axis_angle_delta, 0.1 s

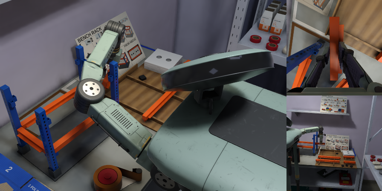R 752 -319 195, 20 3 -98, -89 -42 -19, 22. Base. Camera -40 584 1043, 43 -65 -63, -83 -56 2

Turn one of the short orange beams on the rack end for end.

position: -0.3 -0.3 0.0; rotation: 0.18 0.12 -0.98 11.8; gripper: 1.2
base: 0.0 0.0 0.0
